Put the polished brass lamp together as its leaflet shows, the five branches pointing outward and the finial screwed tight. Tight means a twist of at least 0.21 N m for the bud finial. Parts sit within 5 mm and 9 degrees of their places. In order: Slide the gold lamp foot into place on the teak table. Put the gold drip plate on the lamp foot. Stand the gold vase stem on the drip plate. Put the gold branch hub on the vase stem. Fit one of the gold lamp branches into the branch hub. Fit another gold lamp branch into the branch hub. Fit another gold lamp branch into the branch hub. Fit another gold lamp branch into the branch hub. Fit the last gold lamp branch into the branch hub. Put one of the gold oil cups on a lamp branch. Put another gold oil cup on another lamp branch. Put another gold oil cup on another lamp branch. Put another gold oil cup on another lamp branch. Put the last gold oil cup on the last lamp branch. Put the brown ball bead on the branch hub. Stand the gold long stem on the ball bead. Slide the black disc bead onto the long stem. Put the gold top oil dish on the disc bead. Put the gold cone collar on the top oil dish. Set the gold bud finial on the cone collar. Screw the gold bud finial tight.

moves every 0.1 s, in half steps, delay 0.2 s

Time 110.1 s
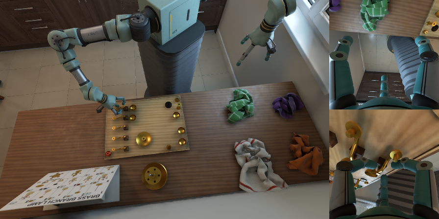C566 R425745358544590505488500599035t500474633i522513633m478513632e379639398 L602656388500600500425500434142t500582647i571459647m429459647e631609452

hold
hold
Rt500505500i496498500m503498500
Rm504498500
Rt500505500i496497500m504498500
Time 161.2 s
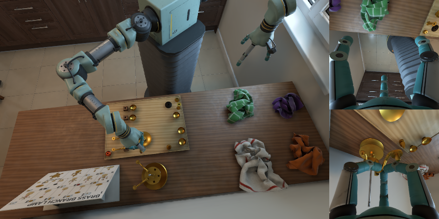C566 R472700283533592477593473523004t500486633i506504632m492504632e406638349 L602656388500600500425500434142t500582647i571459647m429459647e631609452

R557498449504550490500
R558498450505548488500
R556502451505546488500
R549508452504542490500
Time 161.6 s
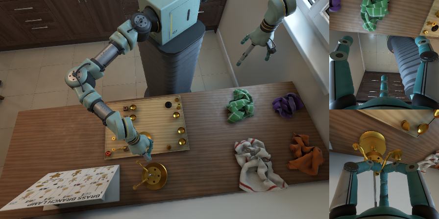C566 R481700274530591471594467496004t500486633i506504632m491504632e414642342 L602656388500600500425500434142t500582647i571459647m429459647e631609452

R536526457502534491500e556522465
R522540463501524496500e545520474
R510542474500514497500
R501534484
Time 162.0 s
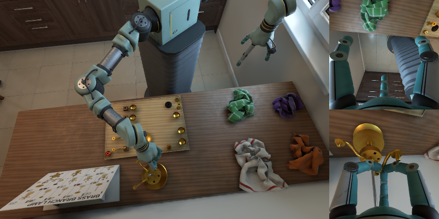C566 R488704266529590468590463476004t500486633i506504632m491504632e422645337 L603656388500600500425500434142t500582647i571459647m429459647e631608452

R500520494
hold
R500500503
hold
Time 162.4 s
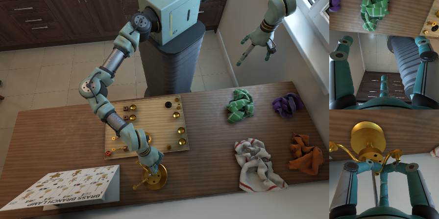C566 R488709264528590467589462473004t500486633i506504632m491504632e424647336 L602656388500600500425500434142t500582647i571459647m429459647e631609452

hold
hold
hold
R499496504
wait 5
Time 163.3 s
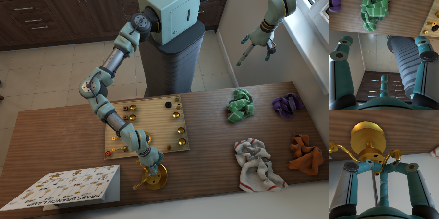C566 R488709264528590466589462474004t500486633i506504632m491504632e424647336 L602656388500600500425500434142t500582647i571459647m429459647e631609452

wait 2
R500498506501500496500
R500502506500500492500
R499508507499502486500
R499510507498502485500
R500510506
R500510506
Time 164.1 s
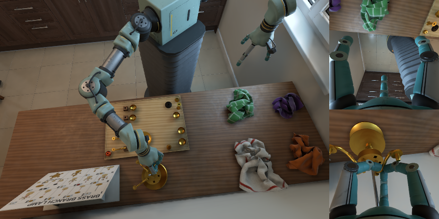C566 R488710264532588466587458473004t500486633i506504632m491504632e422648337 L602656388500600500425500434142t500582647i571459647m429459647e631609452

hold
hold
hold
R500496503
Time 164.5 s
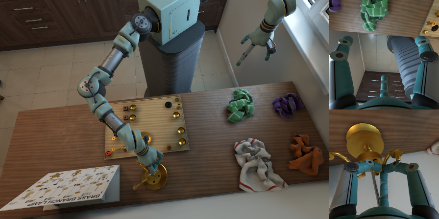C566 R488712264535587466585455473004t500486633i506504632m491504632e422648337 L602656388500600500425500434142t500582647i571459647m429459647e631609452

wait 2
R500498503499500499500
R500500503497500497500
R499502501
hold
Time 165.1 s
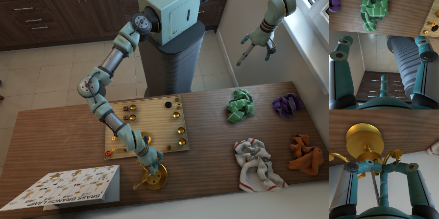C566 R488712264536587465585454473004t500486633i506504632m491504632e421648338 L602656388500600500425500434142t500582647i571459647m429459647e631609452

R497500503
hold
hold
R497498503
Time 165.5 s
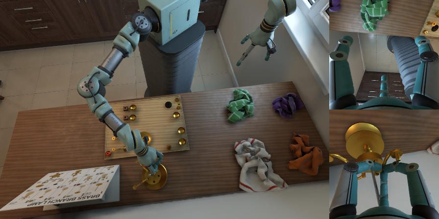C566 R488713264536586465584453474004t500486633i506504632m491504632e421649338 L602656388500600500425500434142t500582647i571459647m429459647e631609452

hold
R497498503
R497500503
hold
R500500503
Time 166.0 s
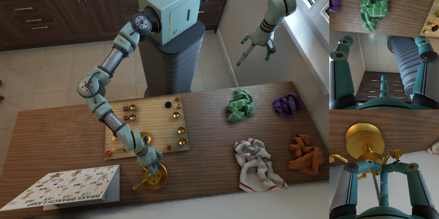C566 R488713264536586465584453474004t500486633i506504632m491504632e421649338 L602656388500600500425500434142t500582647i571459647m429459647e631609452

hold
hold
hold
R502496504499500501500
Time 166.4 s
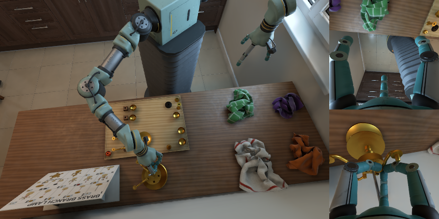C566 R488714264537586465584453473004t500486633i506504632m491504632e421649338 L602656388500600500425500434142t500582647i571459647m429459647e631609452

R502496504497500506500
R504500504496502513500
R507502504494502519500
R509502505493504523500
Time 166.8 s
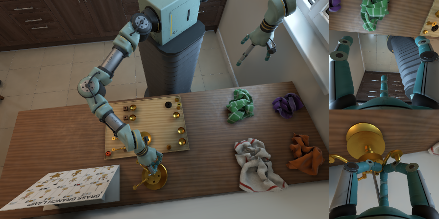C566 R488714264534587464586455474004t500486633i506504632m491504632e422649338 L602656388500600500425500434142t500582647i571459647m429459647e631609452

R509504505491504525500
R509502505491504522500
R507502504491502519500
R504506504494502513500
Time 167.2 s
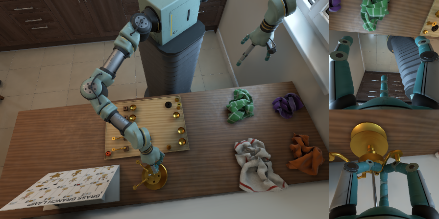C566 R489715264522589460590465474004t500486633i506504632m491504632e425650336 L603656388500600500425500434142t500582647i571459647m429459647e631609452

R502510504
R500512503
R500512503
R500508503
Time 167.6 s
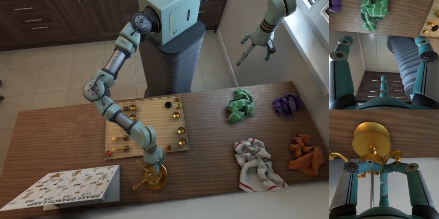C566 R489717264517589457592470474004t500486633i506504632m491504632e427651335 L602656388500600500425500434142t500582647i571459647m429459647e631609452

hold
hold
hold
R496498504501492501500
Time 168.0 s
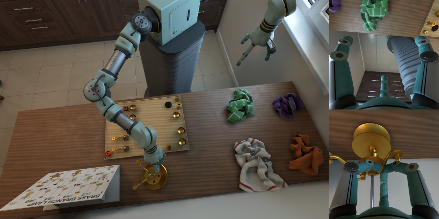C566 R489719264517589457592470474004t500486633i506504632m492504632e427651335 L602656388500600500425500434142t500582647i571459647m429459647e631609452

R492498506501484501500
R485498508502472504500
R479498508502462504500
R476498508500456506500
R475498507500454506500
